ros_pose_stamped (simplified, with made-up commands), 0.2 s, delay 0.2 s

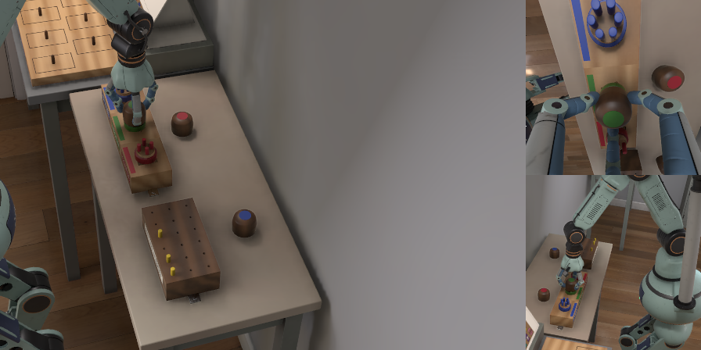R 372 151 99, 0 0 -100, 82 -57 0, 46, tips 0 -30 146, 27 15 146, -28 15 145. Base. Camera 84 -1274 1427, 28 63 -72, 94 -33 7
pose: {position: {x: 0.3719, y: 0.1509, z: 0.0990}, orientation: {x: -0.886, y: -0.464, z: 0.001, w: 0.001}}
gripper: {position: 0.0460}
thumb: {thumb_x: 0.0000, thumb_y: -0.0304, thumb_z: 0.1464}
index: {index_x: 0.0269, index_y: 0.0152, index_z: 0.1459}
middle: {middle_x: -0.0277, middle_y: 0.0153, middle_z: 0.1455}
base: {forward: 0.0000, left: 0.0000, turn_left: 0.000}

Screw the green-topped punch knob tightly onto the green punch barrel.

pose: {position: {x: 0.3730, y: 0.1501, z: 0.0958}, orientation: {x: -0.999, y: -0.045, z: 0.003, w: 0.000}}
gripper: {position: 0.0310}
thumb: {thumb_x: 0.0000, thumb_y: -0.0137, thumb_z: 0.1408}
index: {index_x: 0.0057, index_y: 0.0034, index_z: 0.1368}
middle: {middle_x: -0.0090, middle_y: 0.0035, middle_z: 0.1375}
base: {forward: -0.0001, left: 0.0002, turn_left: 0.000}
